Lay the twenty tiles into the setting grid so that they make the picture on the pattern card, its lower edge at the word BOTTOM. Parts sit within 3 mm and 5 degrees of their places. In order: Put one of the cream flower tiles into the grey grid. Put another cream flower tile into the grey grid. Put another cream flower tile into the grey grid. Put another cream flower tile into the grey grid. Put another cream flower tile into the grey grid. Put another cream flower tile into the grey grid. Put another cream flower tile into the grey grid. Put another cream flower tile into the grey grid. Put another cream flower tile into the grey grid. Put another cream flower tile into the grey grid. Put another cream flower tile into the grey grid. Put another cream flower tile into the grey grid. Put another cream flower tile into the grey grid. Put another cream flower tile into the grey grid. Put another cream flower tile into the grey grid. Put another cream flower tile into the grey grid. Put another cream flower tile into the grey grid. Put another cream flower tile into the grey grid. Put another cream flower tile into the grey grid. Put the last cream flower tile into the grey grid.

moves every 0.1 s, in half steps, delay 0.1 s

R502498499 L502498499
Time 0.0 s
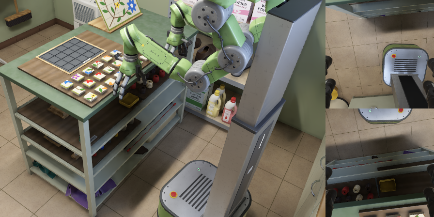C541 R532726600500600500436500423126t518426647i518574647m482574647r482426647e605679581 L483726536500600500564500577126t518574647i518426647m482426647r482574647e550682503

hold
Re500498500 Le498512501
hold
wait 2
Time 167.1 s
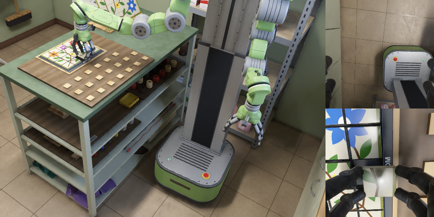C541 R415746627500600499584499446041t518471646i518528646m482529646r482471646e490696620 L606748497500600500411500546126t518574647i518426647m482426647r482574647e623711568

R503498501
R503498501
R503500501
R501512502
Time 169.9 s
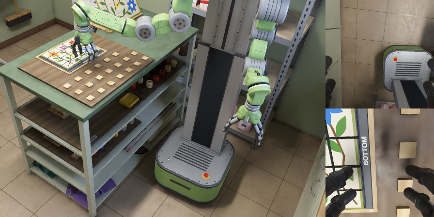C541 R420741611499600501584501446072t518456647i518544647m482543646r482456646e495696615 L606748497500600500411500546126t518574647i518426647m482426647r482574647e623711568

R540476385
R538478396
R530482421
R520488448
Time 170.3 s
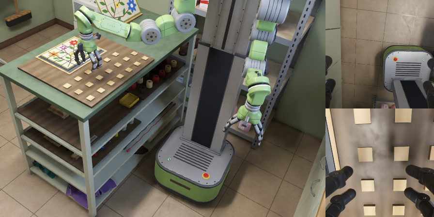C541 R428736587499600501584501446072t518456647i518544647m482544647r482456647e500696607 L606748497500600500411500546126t518574647i518426647m482426647r482574647e623712568

R509494476
R503496493
hold
hold
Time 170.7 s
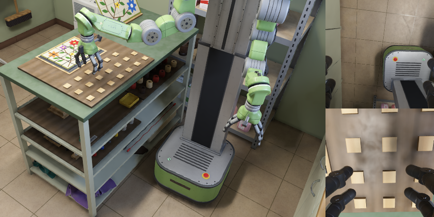C541 R430735582500600501584501446072t518456647i518544647m482544647r482456647e500695604 L606748497500600500411500546126t518574647i518426647m482426647r482574647e623712568

hold
hold
hold
hold
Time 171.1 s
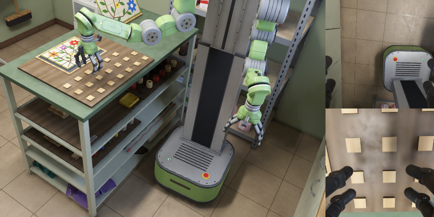C541 R430735582500600500584500446072t518456647i518544647m482544647r482456647e500695604 L606748497500600500411500546126t518574647i518426647m482426647r482574647e623712568

hold
hold
hold
hold
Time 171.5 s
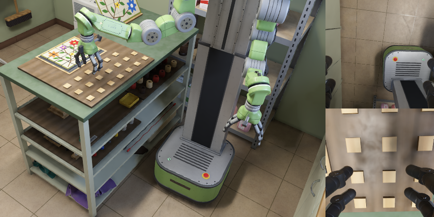C541 R430735582500600500584500446072t518456647i518544647m482544647r482456647e500695604 L606748497500600500411500546126t518574647i518426647m482426647r482574647e623712568

done
